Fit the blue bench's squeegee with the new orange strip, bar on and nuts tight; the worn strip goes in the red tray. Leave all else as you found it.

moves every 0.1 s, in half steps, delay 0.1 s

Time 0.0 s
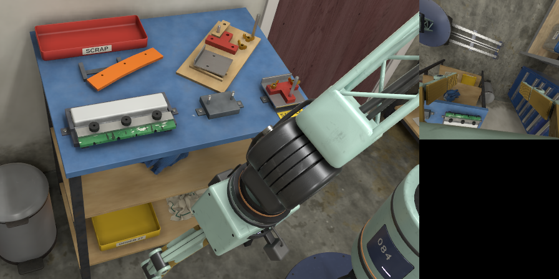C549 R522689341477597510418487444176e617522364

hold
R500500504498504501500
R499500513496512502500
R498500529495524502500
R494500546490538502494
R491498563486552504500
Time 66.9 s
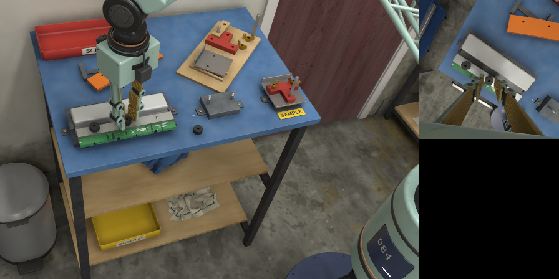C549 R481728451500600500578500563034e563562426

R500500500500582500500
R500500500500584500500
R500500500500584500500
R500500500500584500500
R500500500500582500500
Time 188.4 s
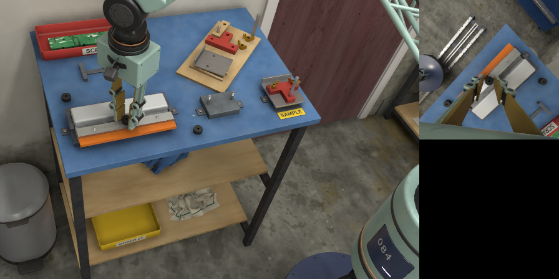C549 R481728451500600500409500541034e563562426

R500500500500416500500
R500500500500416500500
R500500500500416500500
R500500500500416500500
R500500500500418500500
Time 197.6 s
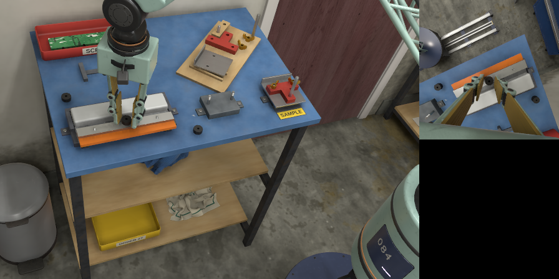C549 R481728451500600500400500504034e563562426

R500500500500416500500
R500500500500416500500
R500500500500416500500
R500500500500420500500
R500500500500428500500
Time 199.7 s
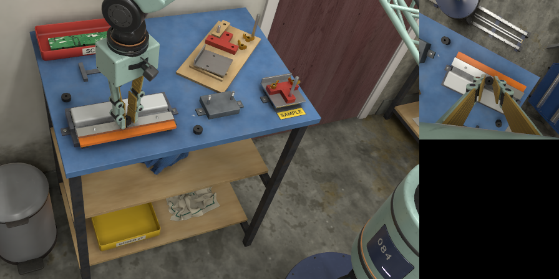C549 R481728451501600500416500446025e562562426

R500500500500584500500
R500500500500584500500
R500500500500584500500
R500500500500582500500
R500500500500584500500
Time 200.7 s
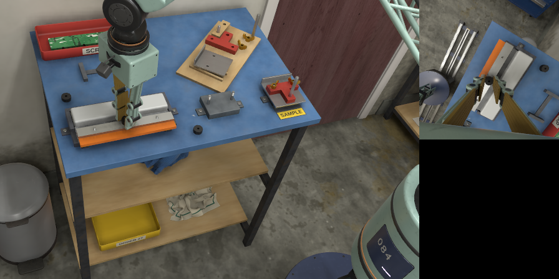C549 R481728451500600499443501582025e563562426

R500500500500584500500
R500500500500584500500
R500500500500582500500
R500500500500582500500
R500500500500584500500
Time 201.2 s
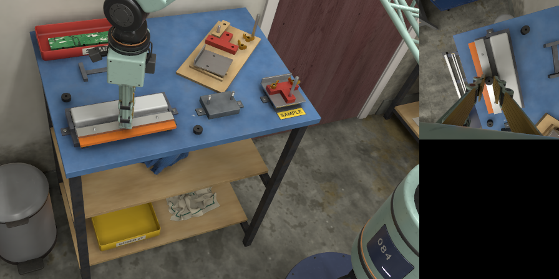C549 R481728451500600499517501599025e563562426

R500500500500584500500
R500500500500584500500
R500500500500584500500
R500500500500582500500
R500500500500582500500
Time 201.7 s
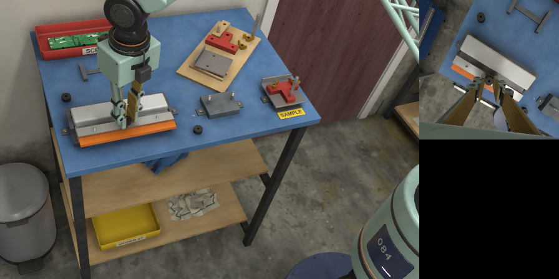C549 R481729451499600500581501559025e563562426

R500500500500584500500
R500500500500584500500
R500500500500584500500
R500500500500584500500
R500500500500584500500
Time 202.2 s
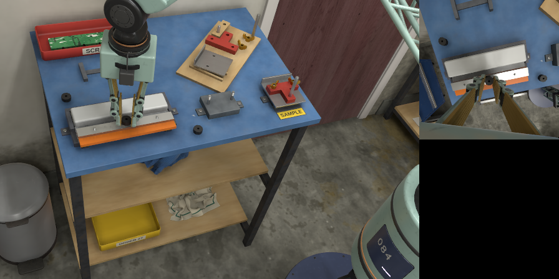C549 R481729451499600500599501486025e563562426

R500500500500584500500
R500500500500582500500
R500500500500582500500
R500500500500584500500
R500500500500584500500
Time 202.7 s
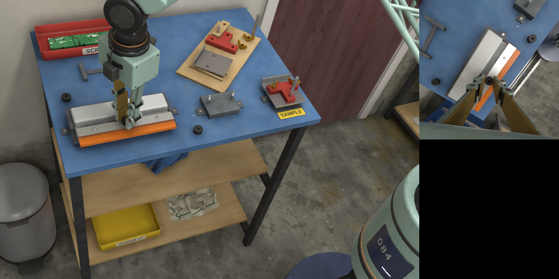C549 R481729451500600501562501421025e563562426

R500500500498582501500
R500500500498574501500
R500500500498564501510
R500500500498544501509
R500500500500522500500
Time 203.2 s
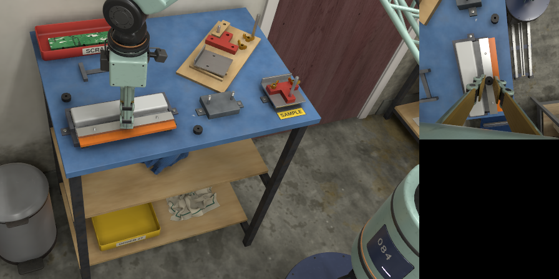C549 R481729451500600501500501400026e563562426

R500500500500500500500
R500500500500480500500
R500500500500458500500
R500500500499440498500
R500500500499426498500
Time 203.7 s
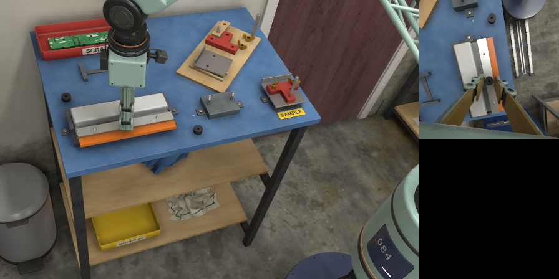C549 R481729451500600501515501401034e563562426

R498500501500418500500
R500500500498416501500
R500500500500416500500
R501500502500416500500
R499500498500416500500
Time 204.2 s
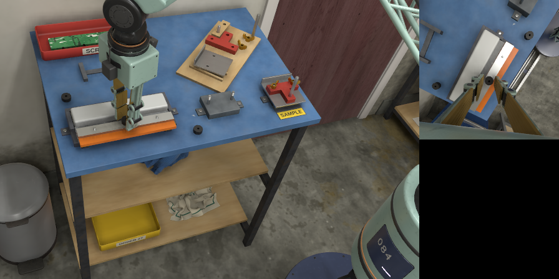C549 R481729451500600501578500438034e563562426

R500500500500418500500
R500500500500418500500
R500500500500416500500
R500500500500416500500
R500502500500416500500
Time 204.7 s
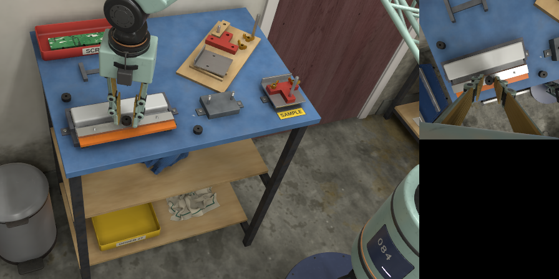C549 R481729451499600500599501510034e563562426

R500500500500416500500
R500500500500418500500
R500500500500418500500
R500500500500416500500
R500500500500416500500
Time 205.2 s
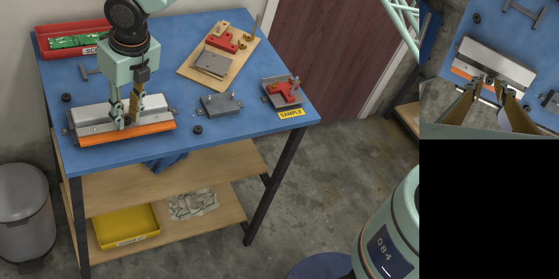C549 R481729451499600500565501576034e563562426

R500500500502416499500
R500500500502418499500
R500500500500418500500
R500500500499416498500
R500500500500416500500
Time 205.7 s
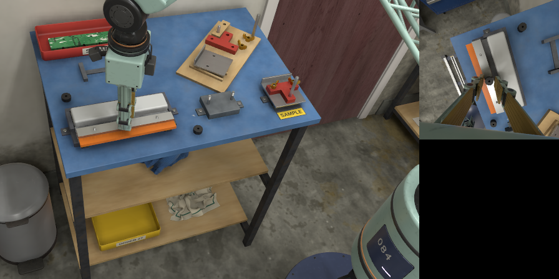C549 R481729451500600500493500600034e563562426

R499500498500416500500
R501498502500418500500
R500500500500418500500
R500502500500416500500
R500500500500416500500
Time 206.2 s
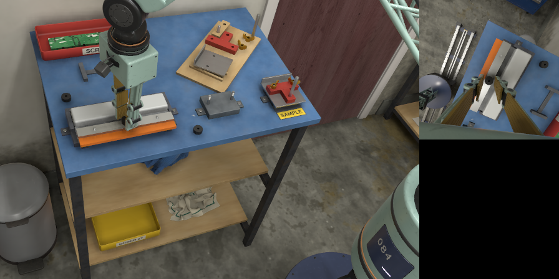C549 R481729451500600500426500567034e563562426

R500498500500416500500
R500500500500418500500
R500500500500418500500
R500500500500416500500
R500500500500416500500
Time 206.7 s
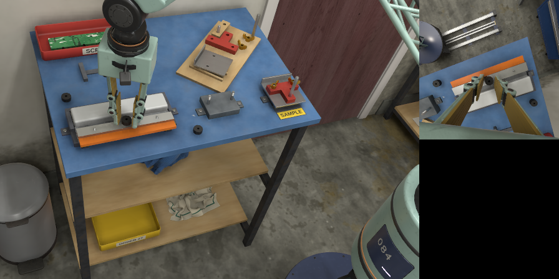C549 R481729451500600500400500497034e562562426

R500500500500416500500
R500500500500416500500
R500500500500420500500
R500500500500428500500
R500500500500442500480
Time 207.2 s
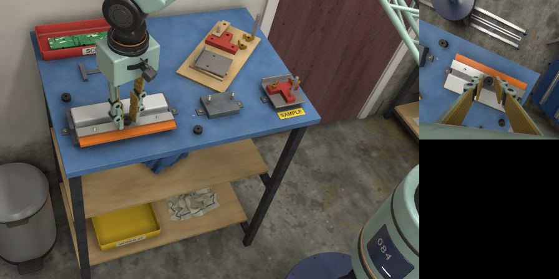C549 R481729451500600500430500429034e562562426

R500500500500460500500
R500500500500478500500
hold
hold
hold
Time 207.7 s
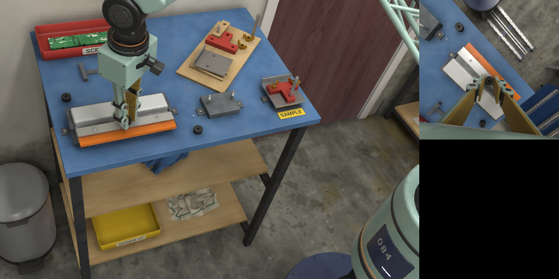C549 R481729451500600500450500413025e562562426

hold
R500500500500508500500
R500500500500518500500
R500500500500538500500
R500500500500558500500
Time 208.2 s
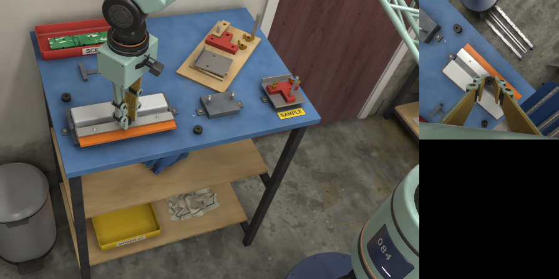C549 R481729451500600500442500418024e562562426

R500500500500572500500
R500500500500580500500
R500500500500584500500
R500500500500584500500
R500500500500582500500
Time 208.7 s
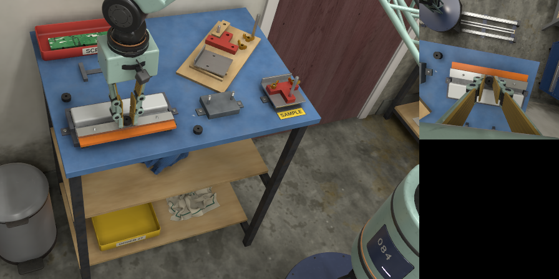C549 R481729451500600500403500474024e562562426

R500500500500584500500
R500500500500584500500
R500500500500584500500
R500500500500582500500
R500500500500584500500
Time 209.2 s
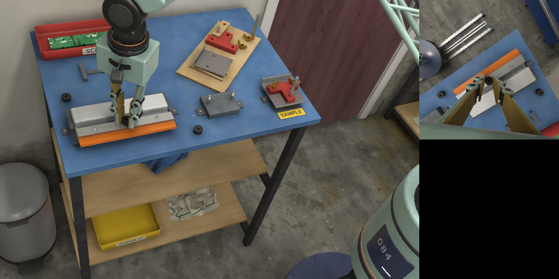C549 R481729451500600500413500549024e562562426

R500500500500584500500
R500500500500584500500
R500500500500584500500
R500500500500584500500
R500500500500582500500
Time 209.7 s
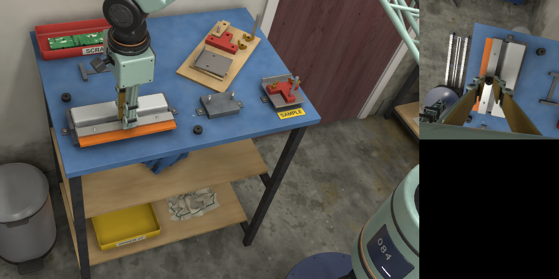C549 R481729451500600499472500596024e563562426

R500500500500582500500
R500500500500584500500
R500500500500584500500
R500500500500584500500
R500500500500584500500
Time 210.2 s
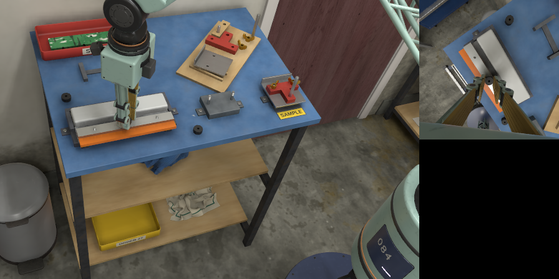C549 R481729451500600500546500589024e563562426

R500500500500584500500
R500500500500582500500
R500500500500582500500
R500500500500584500500
R500500500500584500500
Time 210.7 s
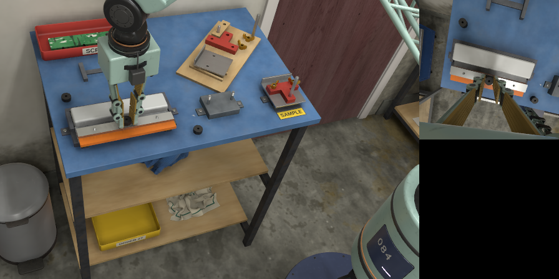C549 R481729451500600500595500532024e563562426

R500500500500584500500
R500500500500584500500
R500500500500584500500
R500500500500582500500
R500500500500582500500
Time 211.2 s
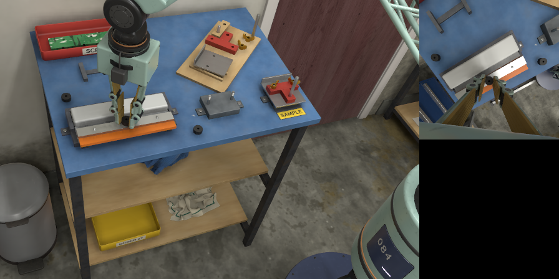C549 R481729451500600500590500457024e563562426

R500500500500584500500
R500500500500584500500
R500500500500584500500
R500500500500582500500
R500500500500576500500
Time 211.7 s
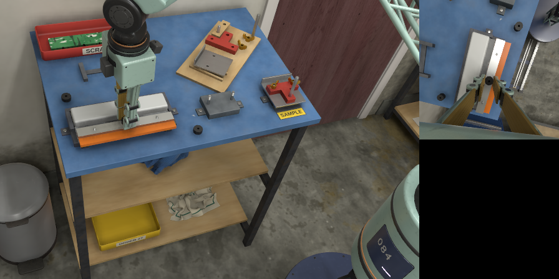C549 R481729451500600500535500406024e563562426

R500500500500564500510
R500500500500544500500
R500500500500522500500
R500500500500502500500
R500500500500482500500
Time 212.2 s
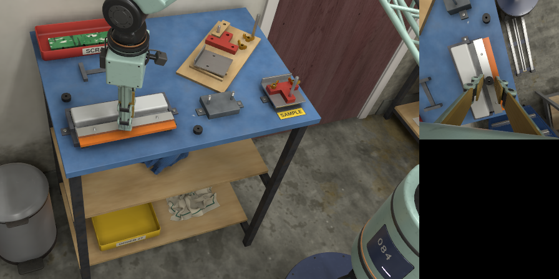C549 R481729451500600500495500400035e562562426

R500500500500458500500
R500500500500438500500
R500500500500426500500
R500500500500420500500
R500500500500418500500
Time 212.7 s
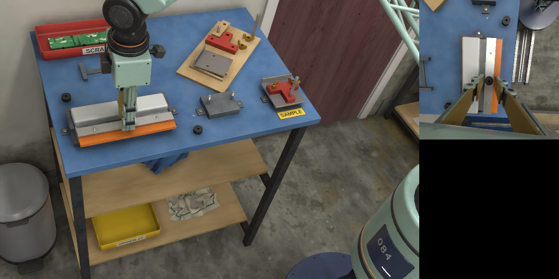C549 R481729451500600500542500409035e563562426

R500500500500418500500
R500500500500418500500
R500500500500418500500
R500500500500418500500
R500500500500418500500
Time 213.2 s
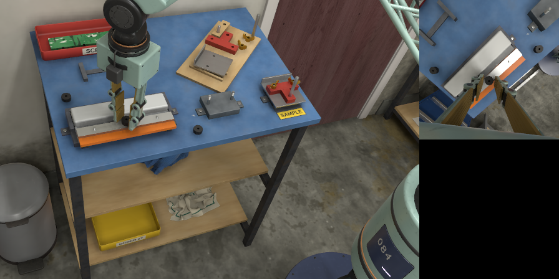C549 R481729451500600500593500463035e563562426

R500500500500418500500
R500500500500418500500
R500500500500422500500
R500500500500428500500
R500500500500440500479
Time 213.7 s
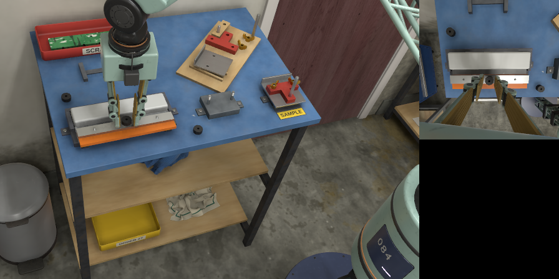C549 R481729451499600500594501535035e563562426

R500500500500460500500
R500500500500480500500
hold
hold
hold
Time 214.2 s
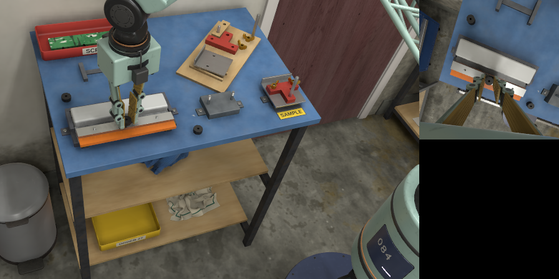C549 R481729451499600500582501558025e563562426

hold
R500500500500508500500
R500500500500518500500
R500500500500540500500
R500502500500558500500
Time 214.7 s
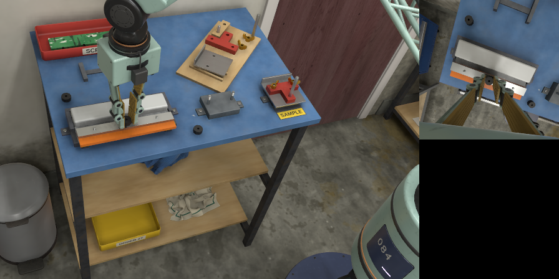C549 R481729451499600500586501551024e563562426

R500502500500574500500
R500500500500582500500
R500500500500570500500
R500500500500550500500
R500500500500536500500
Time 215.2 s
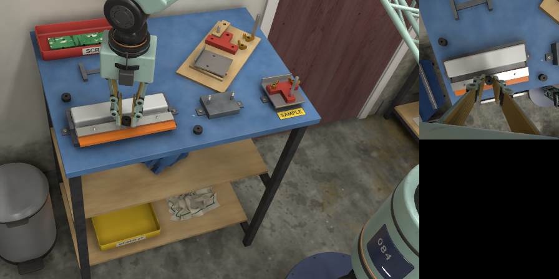C549 R481729451499600500600501492024e563562426

R500500500500500500500
hold
hold
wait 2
R500500500500500500500
R500500500500516500500
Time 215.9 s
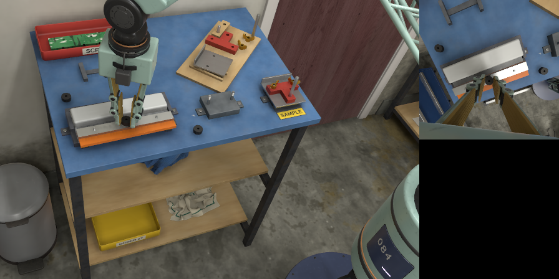C549 R481729451499600500599501488024e563562426

R500500500500536500500
R500500500500548500500
R500500500500552500500
R500500500500550500500
R500500500500546500500
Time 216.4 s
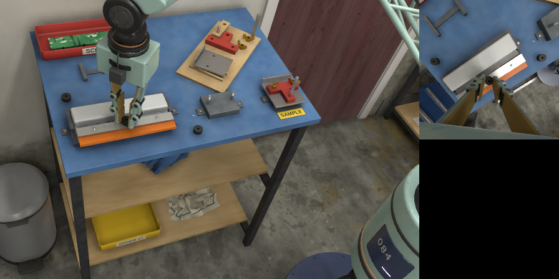C549 R481729451500600501590500456023e562562426

R500500500500532500500
hold
hold
R500500500500504500511
hold
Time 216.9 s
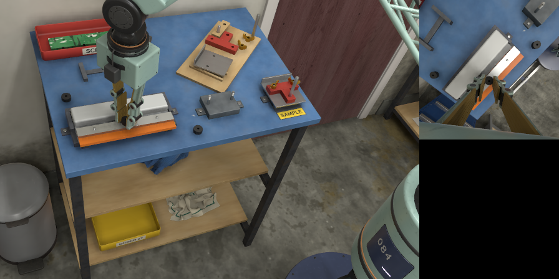C549 R481729451500600501582500442023e562562426

hold
hold
hold
hold
R500490500500494500500
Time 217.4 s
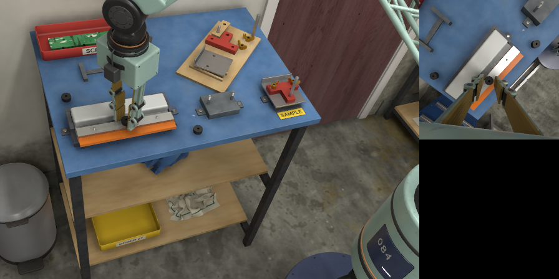C549 R481729451500600501581500441034e562562426

R503478501500486500500
R507466501500474500500
R517462503500464500500
R535474504500452500500
R553488507500442500500
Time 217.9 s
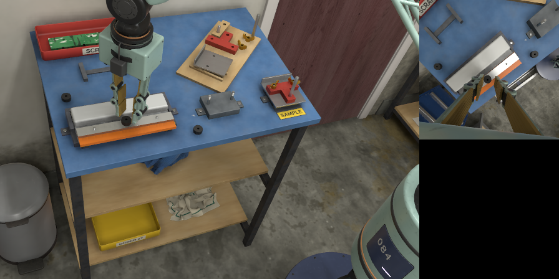C549 R485721452499600501594501465034e568556425

R563500509499434498500
R566498510499430498500
R563500509499428498500
R561500510501428497500
R559500509501428497500
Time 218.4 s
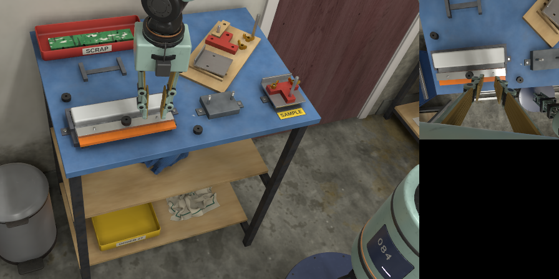C549 R502721454498600500596501527034e577549427

R560500506500428496500
R561498508500428496500
R561500510500428496500
R563500509501428497500
R563504509499430498500
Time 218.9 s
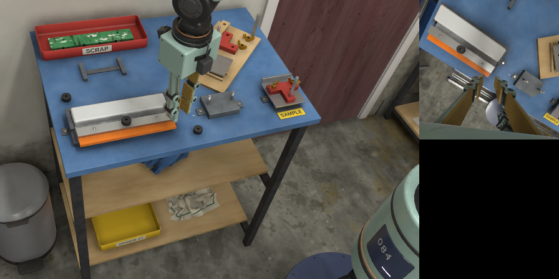C549 R518721456499600500559500581034e585543429

R561514510499430498500
R556526508501434497500
R537540503501444497500
R516546502501458497500
R503536503500474496500
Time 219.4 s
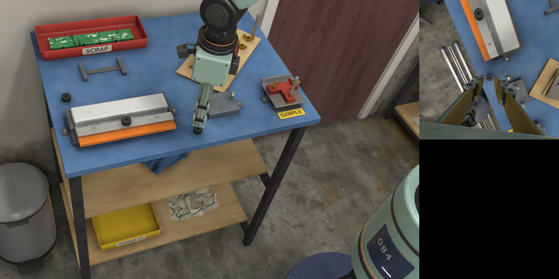C549 R529729458499600500508500600034e586544433

R500520500501486497500
hold
R502502499
hold
R500500500
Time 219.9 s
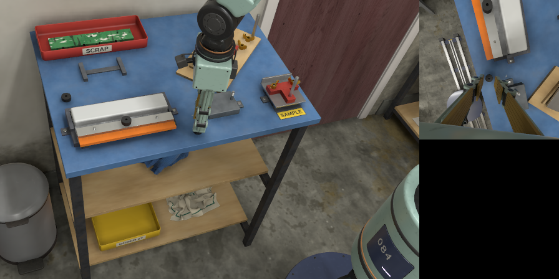C549 R529732458500600500502500600034e584545433

hold
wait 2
R500510500500492500500
R500520500500482500500
R500528500500472500500
R500528500500466500500
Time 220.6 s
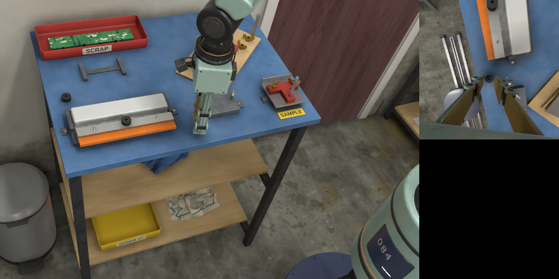C549 R529735458500600500491500600034e582547434

R500524500500472500500
R500516500500482500485
hold
hold
hold
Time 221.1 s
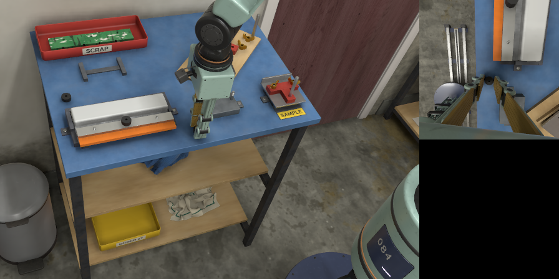C549 R529739458500600500476500597025e579550435

hold
hold
R498500501500500500494
hold
R500500500
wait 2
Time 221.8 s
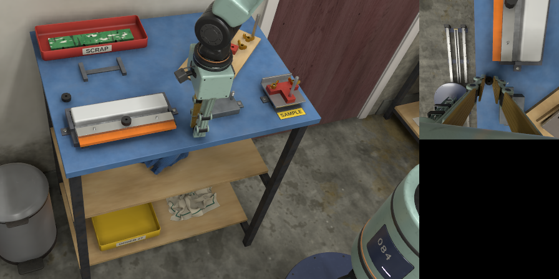C549 R529739458500600500476500597024e579550435

R500494500500494500500
R500484500500484500500
R500472500500468500500
R500462500500454500500
R500456500499442498500
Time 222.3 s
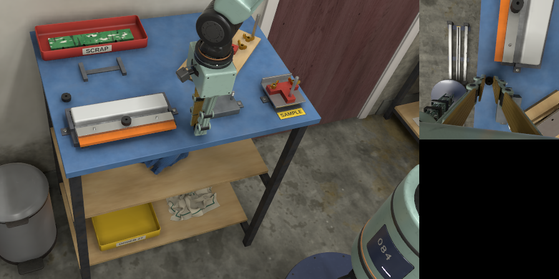C549 R529735458500600500460500592024e583546434

R498454501499432498500
R496454500499428498500
R489460500500428500500
R480464500500426500500
R473470499500426500500
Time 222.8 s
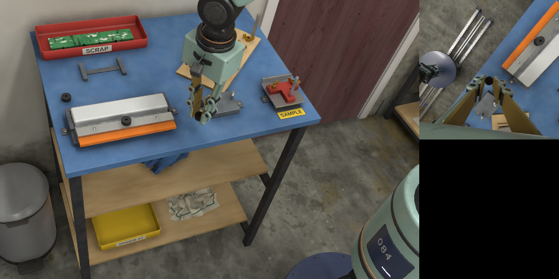C549 R528723458500600500414500550024e589541430

R469478499500428500500
R465484500500428500500
R462488499500426500500
R460492498500426500500
R458496499500428500500
